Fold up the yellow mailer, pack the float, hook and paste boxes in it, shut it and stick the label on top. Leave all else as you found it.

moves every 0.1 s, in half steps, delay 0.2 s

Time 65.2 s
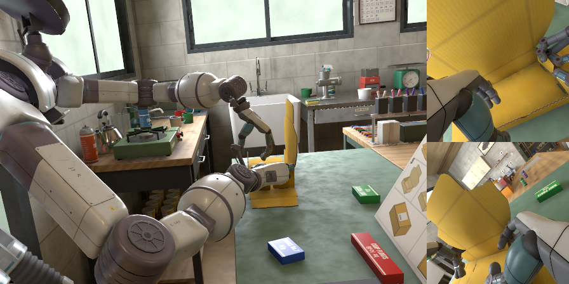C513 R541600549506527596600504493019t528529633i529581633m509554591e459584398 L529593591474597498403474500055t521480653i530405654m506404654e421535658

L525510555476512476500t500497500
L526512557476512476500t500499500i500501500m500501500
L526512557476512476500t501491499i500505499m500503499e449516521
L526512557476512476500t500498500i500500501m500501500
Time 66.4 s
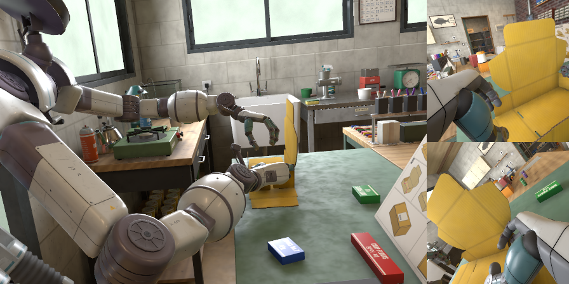C513 R541600549506527596600504493019t528529633i529581634m509554592e459584398 L544594621515587453408530525046t521475653i530409655m506409654e401552663

L558548470
L522546472503498495500
L489540482506496487500
L468526493513496482500
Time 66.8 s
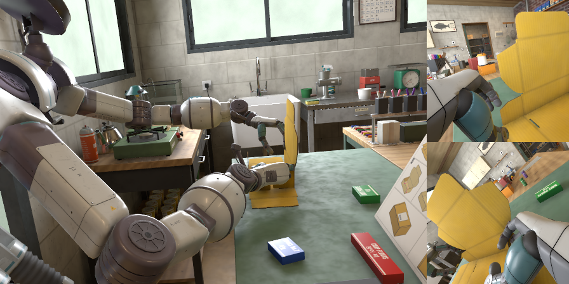C513 R541600549506527596600504493019t528529633i529581634m509554592e459584398 L558600620517584449410534526046t521475653i530409655m506409654e415558654

L461516498519498479500
L465510496525500478500
L470512493527502477500
L478508489529506481500
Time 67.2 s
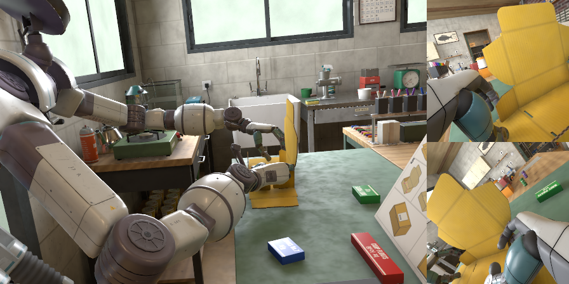C513 R541600549506527596600504493019t528529633i529581634m509554592e459584398 L551605618531586459415544528047t521475653i530408655m506409654e401561660

L482510489530510487500e479480518
L488506486531514489500i500502500e488478514
L489506486531516491500e493482509
L491508485529518491500e497488507
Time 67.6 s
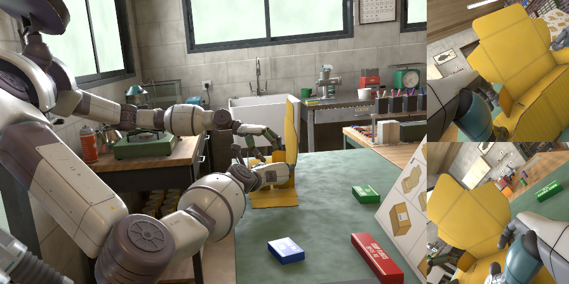C513 R541600549506527596600504493019t528529633i529581634m509554592e459584398 L546606616541588475422548540046t521474653i530408655m506409654e396559663

L495506485527520493500
L499506482526524496500
L503502479524526496500
L503504479522528498500
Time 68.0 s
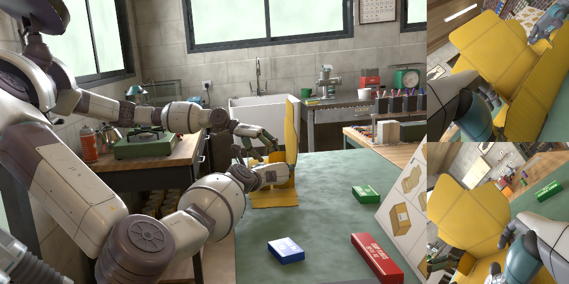C513 R541600549506527596600504493019t528529633i529581634m509554592e459584398 L543605613546588490433542562045t521475653i530410655m506409654e396556664

L505504479522528500500
L509502480521530503500i501499499
L513502478517532505500
L515502479516532510500
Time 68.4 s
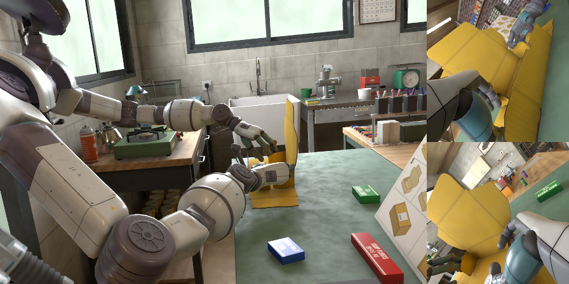C513 R541600549506527596600504493019t528529633i529581634m509554592e459584398 L542605609546589496449531580045t521475653i530410655m506409654e400556662

L517502479516530512500
L521502478516530512500i499500501
L523502478514530510500e561484474
L518502485510518509500m500499500
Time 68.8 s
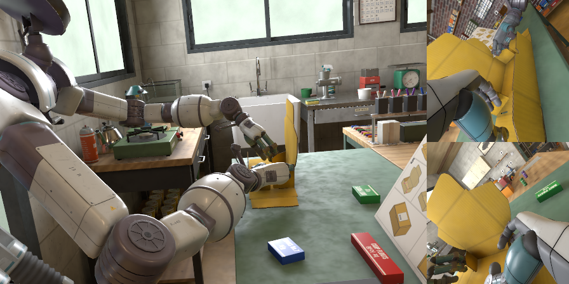C513 R541600549506527596600504493019t528529633i529581634m509554592e459584398 L544604605542591496466520592045t521475653i531409654m506410654e408556659

L510504496503506506500
Lm500498500
hold
Lm499499501
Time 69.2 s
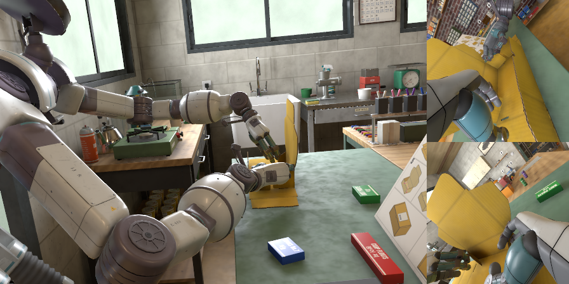C513 R541600549506527596600504493019t528529633i529581634m509554592e459584398 L545603602537593497479512597045t521475653i530409655m506409654e416553655

hold
L508508501
L512512502
L512512502
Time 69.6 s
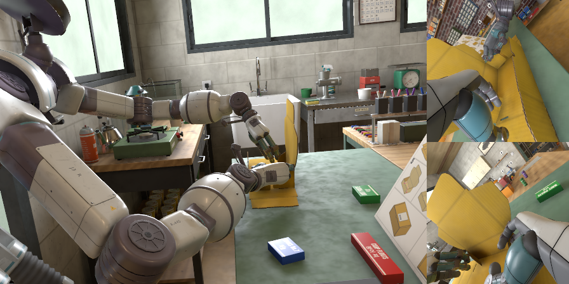C513 R541600549506527596600504493019t528529633i529581634m509554592e459584398 L545603602537593496478512597046t521475653i530409655m505408655e416553655

hold
Lm501500500
Lm501500499
hold
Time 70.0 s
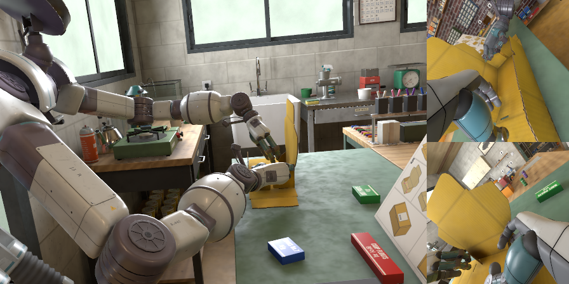C513 R541600549506527596600504493019t528529633i529581634m509554592e459584398 L546604602537593496478512597046t521475653i530409655m505408655e417554655

hold
L518494489505514505500
L531482477512528510500
L537482466514532514500
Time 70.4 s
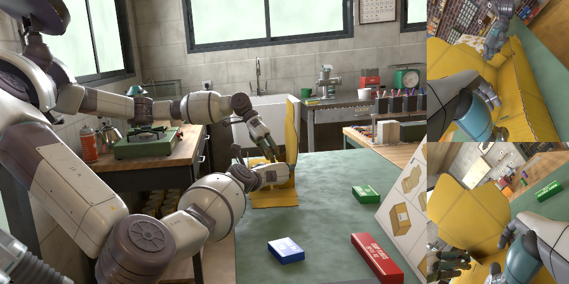C513 R541600549506527596600504493019t528529633i529581634m509554592e459584398 L546604602537593496478512597046t521475653i530409655m506409654e417554655

L533496468512530514500m499499501
L523502482508520509500
L512500496
L491472506500498502500
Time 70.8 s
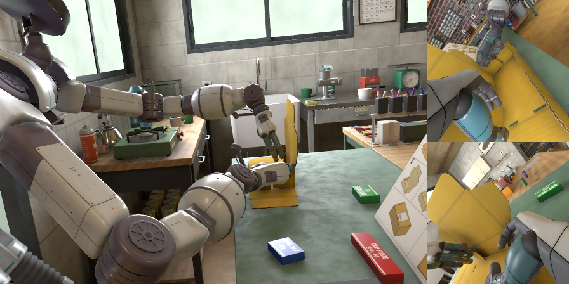C513 R541600549506527596600504493019t528529633i529581634m509554592e459584398 L551600596528596497501503600046t521475653i530409655m506409654e433549645

L473446510501494504500e471470533
L457454523499486508500e455470546
L449482537496476513500
L445504546494470515500m500501500
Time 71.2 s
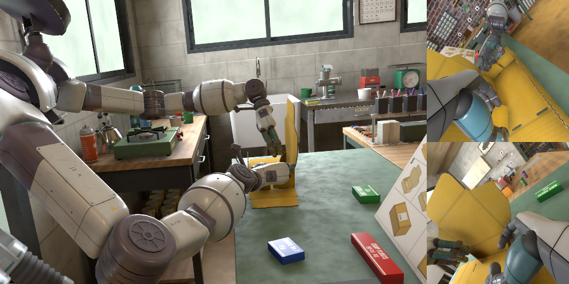C513 R541600549506527596600504493019t528529633i529581634m509554592e459584398 L547591598527596499499502600046t521475653i530409655m505408655e428544651

L445504548494468515500
L445504548494468515500
L445504548496468515500
R512542496 L445506548496468515500e433482537
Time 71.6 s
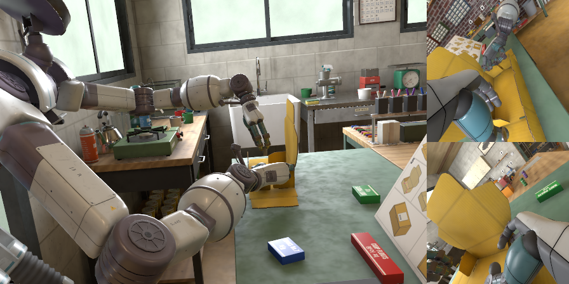C513 R541600549506527596600504493019t528529633i529581634m509554592e459584398 L533590607517598501476503597046t521475653i530409655m505409655e413543661

L445506548495470517500e433478535
L447508545494470515500e436480531
L452514542496472515500e437484527
L467530532498480511500
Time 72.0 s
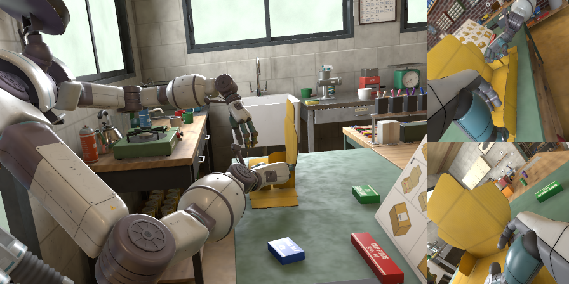C513 R541600549506527596600504493019t528529633i529581634m509554592e459584398 L521589616508600501457502590046t521475653i530409655m505409655e402540667

L485550519499490506500
L512552512499500504500
L534542511500508502500
L554526505500516500500
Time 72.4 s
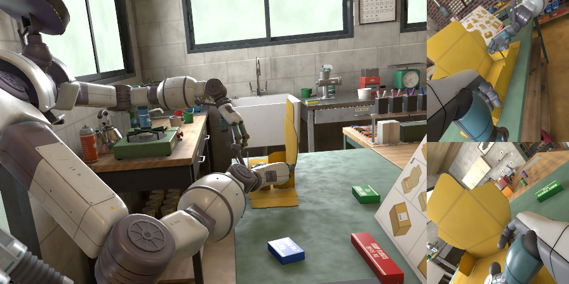C513 R541600549506527596600504493019t528529633i529581634m509554592e459584398 L512596622500600500443500582046t522475653i530409655m505409655e393540670

L565514499500520500500
L567510489500522502500
L567508477502524502500m501498500e583504460
L559508466502528502500
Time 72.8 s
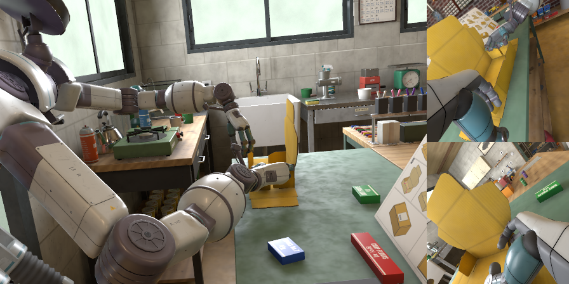C513 R541600549506527596600504493019t528529633i529581634m509554592e459584398 L522599623501600499453501588045t521475653i530409655m505410655e406544664

L552506457502534502500
L542508450502536502500m500498500
L534508446502534502500
L521508444502532502500i500498500
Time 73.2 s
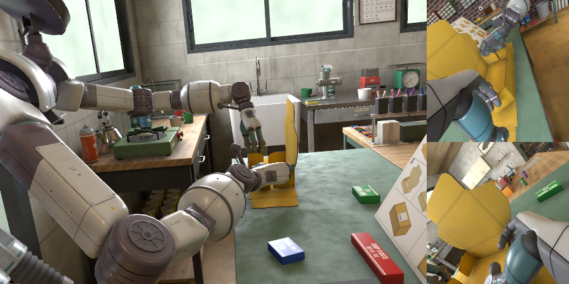C513 R541600549506527596600504493019t528529633i529581634m509554592e459584398 L532599616500600499474501597045t521475653i530410655m506409655e422545654

L508508440502528500500i500496500m500501500e535496476
L490508441500522500500e513496492
L477506449500516502500i501497500e498504500
L483508470500510502500
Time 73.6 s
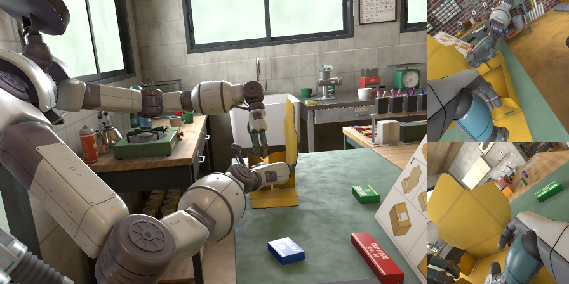C513 R541600549506527596600504493019t528529633i529582634m509554592e459584398 L535599605501600500494500600046t521475653i529410654m506408654e429545649

L499502492
L519474503
L534450511498496500500
L544458535494492501500
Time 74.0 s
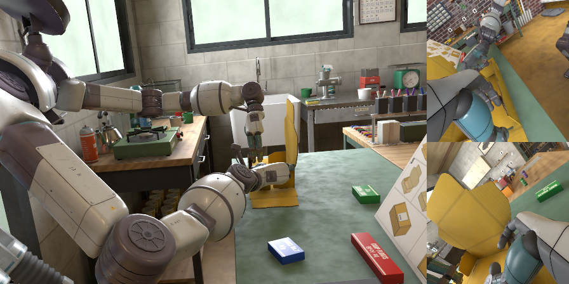C513 R541600549506527596600504493019t528529633i529582634m509554592e459584398 L531599598500600500502500600046t521475653i530408654m506409654e429546649

L547486561490490502500i499501500
L550504579488488500500e518492487
L551510585488486500500e522490484
L551512585488486500500i500501500e529490477
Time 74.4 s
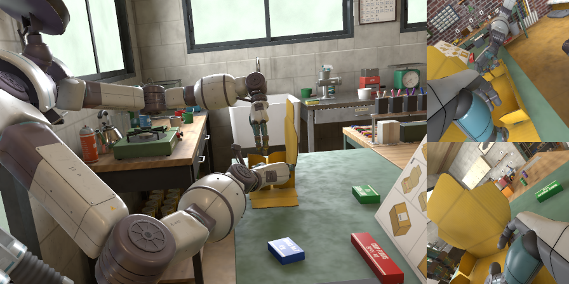C513 R541600549506527596600504493019t528529633i529582634m509554592e459584398 L539590607500600495497505600046t521475653i530408654m506409654e434542646

L547514577490486500500
L532510549
hold
L509506503502500500500
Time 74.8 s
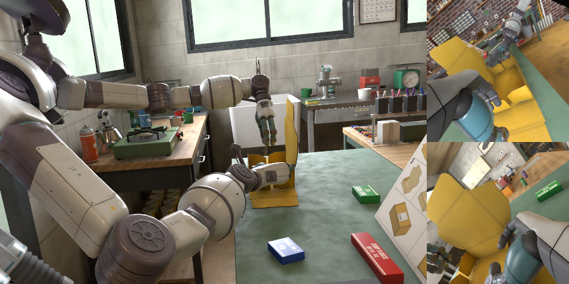C513 R541600549506527596600504493019t528529633i529582634m509554592e459584398 L548591623502599486486514598046t521475653i530409654m506409654e440540641

hold
hold
hold
Lt500504501i500494502m500505498
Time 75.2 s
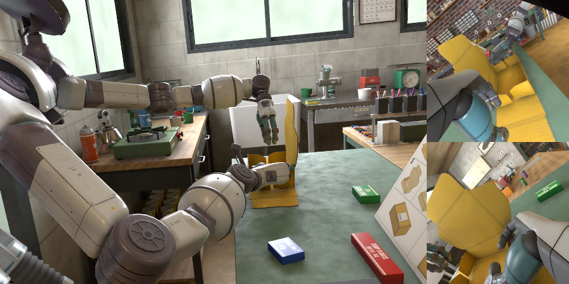C513 R541600549506527596600504493019t528529633i529582634m509554592e459584398 L548591624502599486486514598046t521475653i530409654m506409654e440540641

Lt499516502i497482502m500521485
Lt500529501i494475501m501535461
Lt501531498i493471496m502527450
Lt501522496i495480496m502512459
Lm501503483
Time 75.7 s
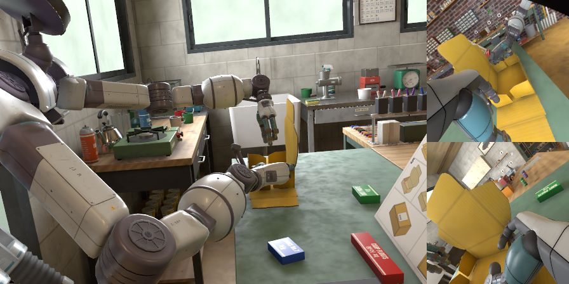C513 R541600549506527596600504493019t528529633i529582634m509554592e459584398 L548591624502599486486514598065t521498655i525386657m507440624e440540641

Lm500501493
Lm500500497
hold
hold
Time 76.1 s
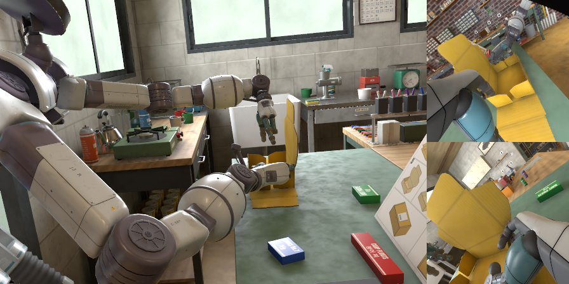C513 R541600549506527596600504493019t528529633i529582634m509554592e459584398 L548591624502599486486514598085t522514652i522370653m508446595e440540641

Lm500500499
hold
L507510503t500492502i500502501
L505514507t500488502i500505502
L506520511t500486501i500508501
L507522515t500488500i500510501
L507522515t500490500i500509500
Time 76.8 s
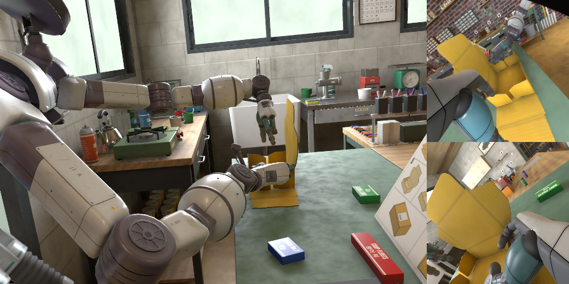C513 R541600549506527596600504493019t528529633i529582634m509554592e459584398 L548592625502599486486514598074t522504653i522374654m508446593e441541641

L506520513t500490500i500507499
L506522513t500491497i500507499
L506522513t501490490i500508499
L506524511t502489483i500510495
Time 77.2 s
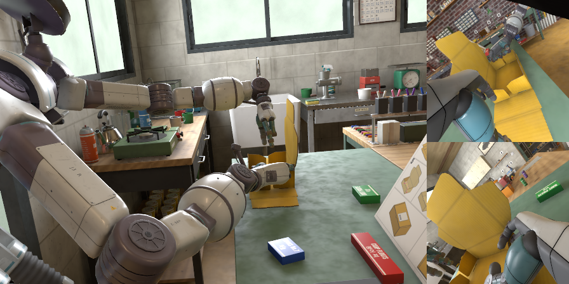C513 R541600549506527596600504493019t528529633i529582634m509554592e459584398 L548595628502599486486514598056t522492653i522387655m508446593e441541640

L506524511t502492484i501510490
L506524511t501496490i502509486
L506524509t500498496
L505524507i501503492
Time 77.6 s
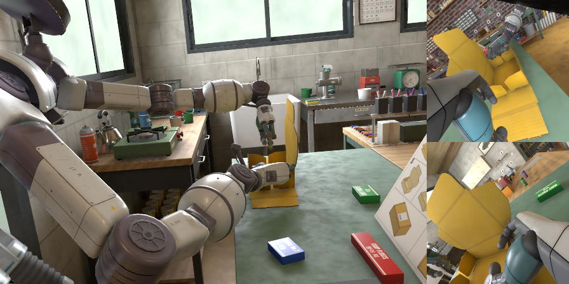C513 R541600549506527596600504493019t528529633i529582634m509554592e459584398 L548598630502599486486514598034t524478637i522400649m508446593e442542639

L507526507i500500501
L507526507t500496499i500504501m500500498
L507528505t500499500i500502497m500500501
L507528503t500499502i500503498m500500499
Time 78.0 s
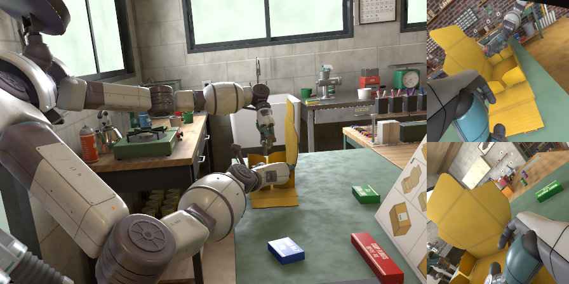C513 R541600549506527596600504493019t528529633i529582634m509554592e459584398 L548602631502599486486514598030t524476633i524406638m508446593e443543638

L507528503t500502501i500497500m500500501
L507528503i500500499
L507530503t500501499i500500497
L507530503
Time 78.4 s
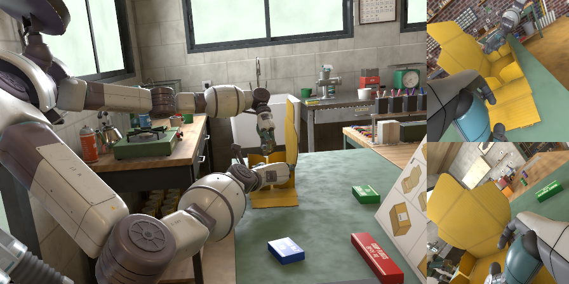C513 R541600549506527596600504493019t528529633i529582634m509554592e459584398 L548606632502599486486514598027t524474634i524408638m508446592e444545636

L506530501i500500499
L506526501
L506518501
hold
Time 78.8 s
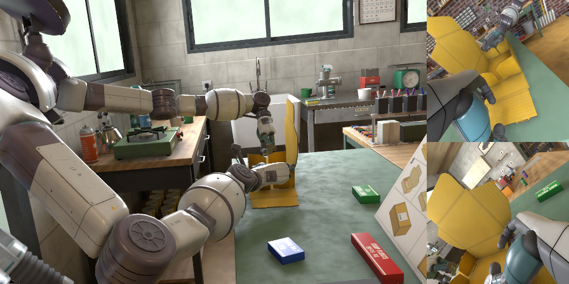C513 R541600549506527596600504493019t528529633i529582634m509554592e459584398 L548612632502599486486514598028t524475633i525408635m508446593e445547634

hold
hold
L506508501
L506512501
L506516501
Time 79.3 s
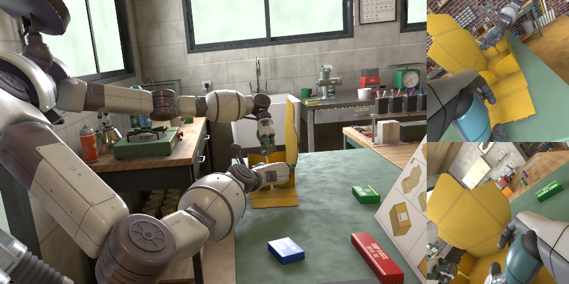C513 R541600549506527596600504493019t528529633i529582634m509554592e459584398 L548612632502599486486514598028t524475633i525408635m508446593e445547634

L506518501
L508520501
L508520501
L506506501
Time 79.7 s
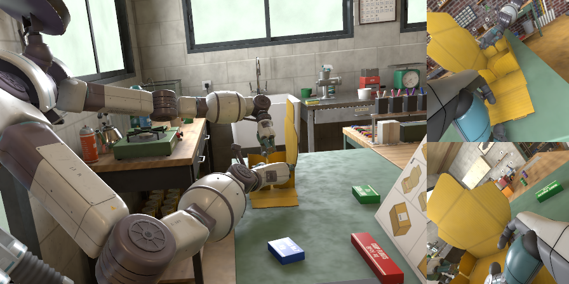C513 R541600549506527596600504493019t528529633i529582634m509554592e459584398 L548614632502599486486514598028t524475633i525408635m508446593e446548633

hold
hold
hold
hold
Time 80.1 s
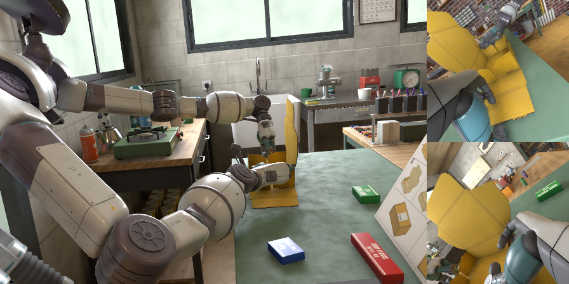C513 R541600549506527596600504493019t528529633i529582634m509554592e459584398 L548614632502599486486514598028t524475633i525408635m508446593e446548633

L506508501
hold
L506508499
L507508495
L507508493
L507508493
L505508493
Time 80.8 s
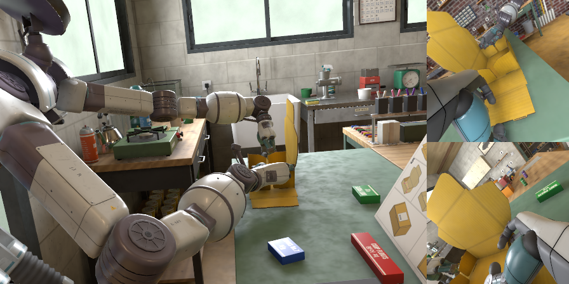C513 R541600549506527596600504493019t528529633i529582634m509554592e459584398 L548614631502599486486514598028t524475633i525408635m508446593e445548633

L505508493
L505508493
L505508491
L506508501
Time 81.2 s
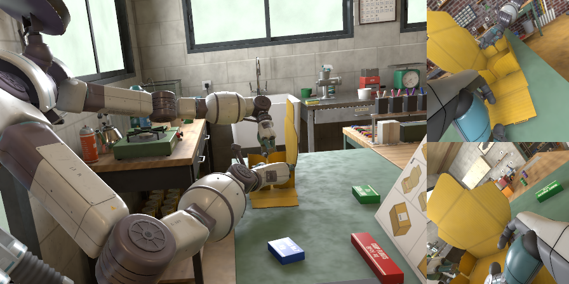C513 R541600549506527596600504493019t528529633i529582634m509554592e459584398 L548614630502599487486514598029t523476633i525408635m508446593e444549634

hold
Lt501499500
hold
hold
